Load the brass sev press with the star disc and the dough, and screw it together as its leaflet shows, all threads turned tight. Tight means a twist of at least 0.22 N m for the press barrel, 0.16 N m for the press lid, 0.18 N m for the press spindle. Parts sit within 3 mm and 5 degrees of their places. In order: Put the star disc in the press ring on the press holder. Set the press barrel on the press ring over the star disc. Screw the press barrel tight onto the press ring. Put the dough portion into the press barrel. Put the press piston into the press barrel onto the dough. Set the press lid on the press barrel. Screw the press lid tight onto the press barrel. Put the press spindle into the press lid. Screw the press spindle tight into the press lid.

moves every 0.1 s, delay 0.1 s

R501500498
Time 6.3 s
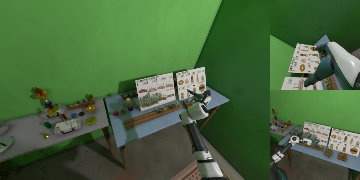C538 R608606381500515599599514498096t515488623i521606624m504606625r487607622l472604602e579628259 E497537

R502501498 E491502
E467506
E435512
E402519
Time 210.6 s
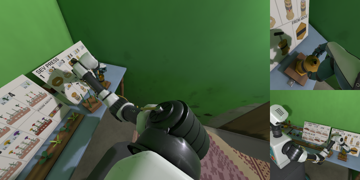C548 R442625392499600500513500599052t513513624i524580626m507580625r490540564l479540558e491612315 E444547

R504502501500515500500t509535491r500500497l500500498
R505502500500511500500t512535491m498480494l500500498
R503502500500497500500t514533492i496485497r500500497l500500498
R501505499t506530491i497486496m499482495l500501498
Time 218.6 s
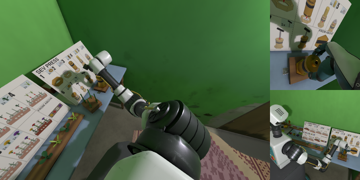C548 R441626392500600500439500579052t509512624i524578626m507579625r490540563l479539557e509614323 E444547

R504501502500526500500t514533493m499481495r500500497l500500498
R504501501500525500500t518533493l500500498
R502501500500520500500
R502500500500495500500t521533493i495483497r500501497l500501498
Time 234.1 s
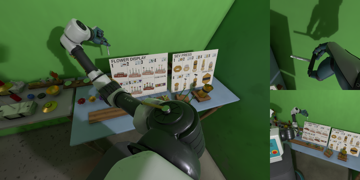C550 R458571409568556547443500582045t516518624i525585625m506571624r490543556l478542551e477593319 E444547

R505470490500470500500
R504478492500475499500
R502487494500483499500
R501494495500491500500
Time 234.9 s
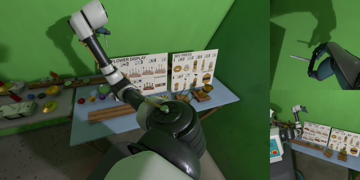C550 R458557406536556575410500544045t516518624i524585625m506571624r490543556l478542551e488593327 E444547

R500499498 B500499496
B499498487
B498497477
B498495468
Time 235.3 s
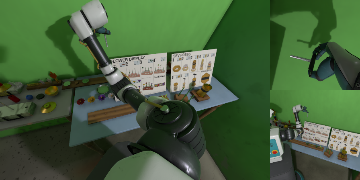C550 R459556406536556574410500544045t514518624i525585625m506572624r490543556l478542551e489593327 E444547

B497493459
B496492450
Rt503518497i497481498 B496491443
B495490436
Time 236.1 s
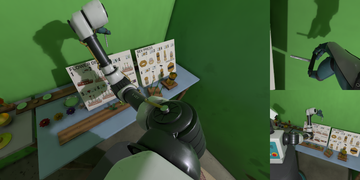C550 R459556406536556574410500544046t515518624i524585625m506571624r490543556l478542551e488593327 E444547

B493488421
B493488420
B494488420
B494488424
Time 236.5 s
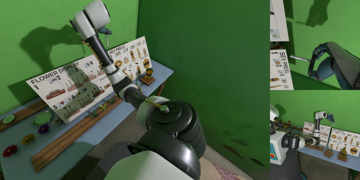C549 R462556407537556575410501544046t515518624i524585625m506571624r490543556l478542551e496592331 E444547

B494488427
B495489433
B494491437
B493492443
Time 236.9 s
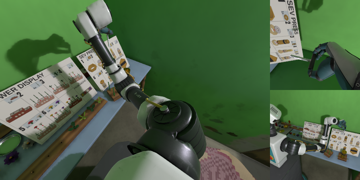C549 R462555409536555575410500544046t515518624i524585625m506571624r490543556l478542551e497593335 E444547

B495492453
B498493464
B499496474
B500498482
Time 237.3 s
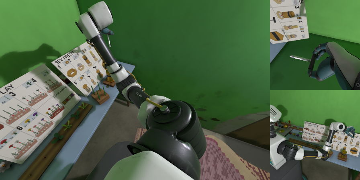C549 R462557412536556574410500544046t515518624i524585625m506571624r490543556l478542551e497593337 E444547

B501499492
hold
R504502502
hold
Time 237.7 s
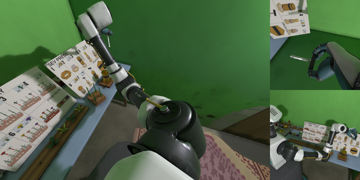C548 R462556412536556575410500544046t515518624i524585625m506571624r490543556l478542551e498593337 E444547

hold
R499509497500495500500
R494519494500490501500t504518497m501502501
R490531491500484501500
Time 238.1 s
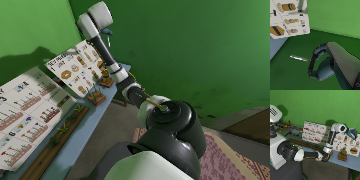C548 R461557412535556575409500542046t515518624i524585625m506571624r490543556l478542551e499594337 E444547

R489539490500480502500
R489547490501476502500
R490552491501473503500
R494552492500473503500t501518496i497481498
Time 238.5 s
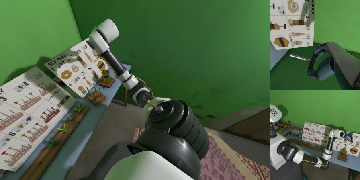C548 R455572408513555582401499517046t517518624i524585626m507572625r490543556l478542551e517603336 E444547

R497549494499474503500
R500541496500478502500
R502534499500482502500
R503526500500487502500
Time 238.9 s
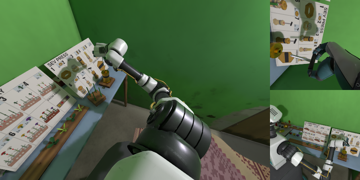C548 R451589405486555582401497485046t516518624i524585626m506572625r490543556l478542551e544601336 E444547

R504520501499491501500
R504512500
R504507501
R504505501
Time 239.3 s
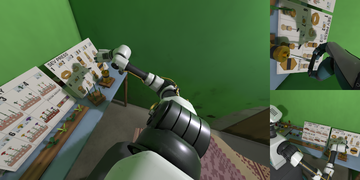C548 R450598405472555579405496469046t516518624i524585626m506572625r490543556l478542551e552597336 E444547

R504503500500500501500
R504502500
hold
hold
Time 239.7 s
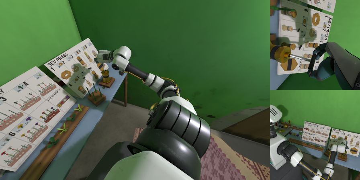C548 R450599405471555578405495469046t516518624i524585626m506572625r490543556l478542551e553597335 E444547

hold
hold
R505502501
R506502502
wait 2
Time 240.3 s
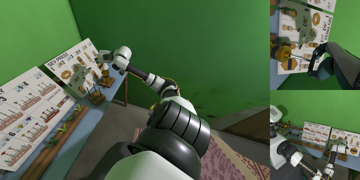C548 R450600405471555578405495469046t516518624i524585626m506572625r490543556l478542551e553596336 E444547

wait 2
R503502500
R503503500
R503504500
R503505500t500518496
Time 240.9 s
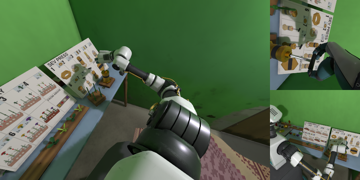C548 R450600405471555578405495469046t516518624i524585626m506572625r490543556l478542551e553597335 E444547

R503506500
R503506500
R504506500
R504507500t503518496i498482498m501501500
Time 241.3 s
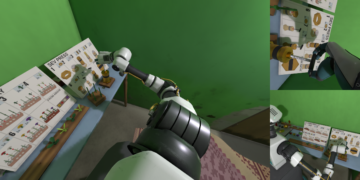C548 R450601405471555578405495469046t514518624i524585626m506572625r490543556l478542551e553598335 E444547

R504498501
hold
hold
hold
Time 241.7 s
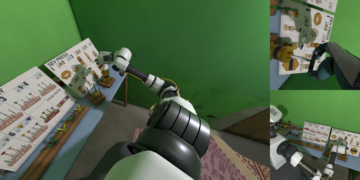C548 R450602405471555578405495469046t515518624i524585625m507572625r490543556l478542551e553598335 E444547

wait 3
R503501499
hold
R503503499
R503505499
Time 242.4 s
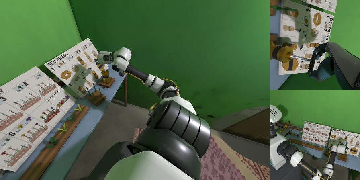C548 R450601405471555578405495469046t515518624i525585625m507572625r490543556l478542551e553598335 E444547

R504506500
R504505500i497481498
R504505501
R503505500
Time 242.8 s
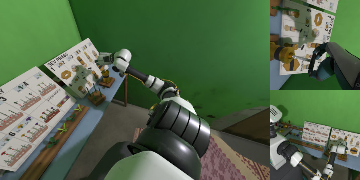C548 R450603405471555578405495469046t515518624i524585625m507572625r490543556l478542551e553599334 E444547

R503505500
R503506500
R503506500
R503501500i497480498
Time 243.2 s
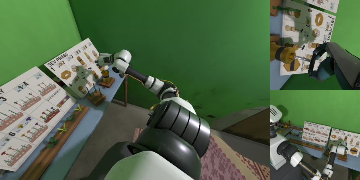C548 R450604405471555579405495469046t515518624i524585625m506572625r490543556l478542551e552600334 E444547

hold
hold
hold
hold
hold
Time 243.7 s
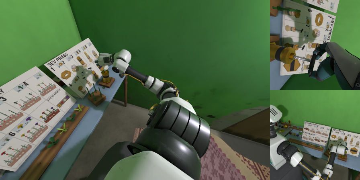C548 R450604405471555578405495469046t515518624i524585626m506572625r490543556l478542551e552600334 E444547

R502501500500508500500
R501501499500516500500
R499502499500524500500
R498502499501530500500
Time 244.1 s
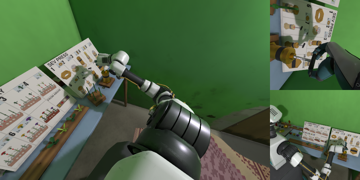C548 R450604405482555582402495482046t515518624i524585626m506572625r490543556l478542551e547605331 E444547

R497502499500533500500
R498502499500528499500
R499502500500520499500
R500502500500515500500
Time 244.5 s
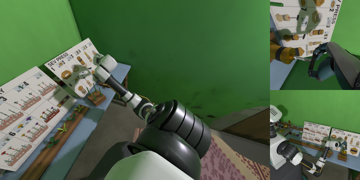C548 R450604404515555582402495521046t515518624i524585626m506572625r490543556l478542551e522619320 E444547

R501502500500514500500
R501502501501513500500
R500502501500513499500i498482498m500501501
R500502501500513499500
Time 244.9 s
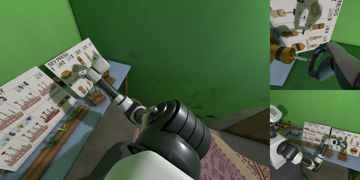C548 R450604404530555578408494539046t515518624i524585626m506572625r490543556l478542551e510620315 E444547

R500502501500513500500
R500502501500515500500i498480497
R499502502500525500500
R497502503500535500500i498482498
